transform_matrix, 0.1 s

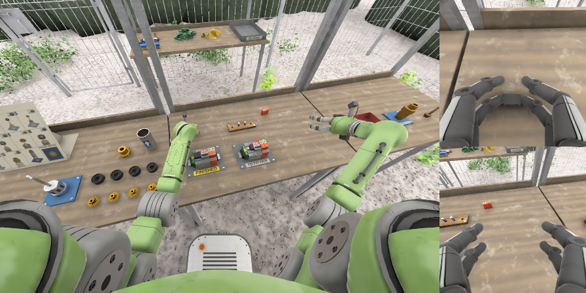R 594 -471 212, 82 7 -57, 9 -100 0, 93, tips 18 -55 147, 18 54 147, -18 54 147, -18 -55 146. L 700 177 35, 70 11 -70, 16 -99 0, 26, tips 18 21 147, 18 -21 147, -18 -23 146, -18 22 146. Base. Head 0 54. Camera 106 -1 697, 58 0 -81, 0 -100 0
right matrix: 0.572 0.090 0.816 0.594 0.051 -0.996 0.074 -0.471 0.819 -0.001 -0.574 0.212; gripper: 0.093; thumb: 0.018 -0.055 0.147; index: 0.018 0.054 0.147; middle: -0.018 0.054 0.147; ring: -0.018 -0.055 0.146
left matrix: 0.695 0.162 0.700 0.700 0.115 -0.987 0.115 0.177 0.709 0.001 -0.705 0.035; gripper: 0.026; thumb: 0.018 0.021 0.147; index: 0.018 -0.021 0.147; middle: -0.018 -0.023 0.146; ring: -0.018 0.022 0.146
base: 0.000 0.000 0.000
head: -0.001 0.950

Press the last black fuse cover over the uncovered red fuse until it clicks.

right matrix: 0.572 0.090 0.815 0.594 0.051 -0.996 0.074 -0.471 0.819 -0.001 -0.574 0.212; gripper: 0.094; index: 0.018 0.055 0.146; middle: -0.018 0.055 0.147; ring: -0.018 -0.056 0.147
left matrix: 0.695 0.162 0.700 0.700 0.115 -0.987 0.115 0.177 0.709 0.001 -0.705 0.036; gripper: 0.013; thumb: 0.018 0.012 0.143; index: 0.018 -0.009 0.142; middle: -0.018 -0.011 0.142; ring: -0.018 0.010 0.142
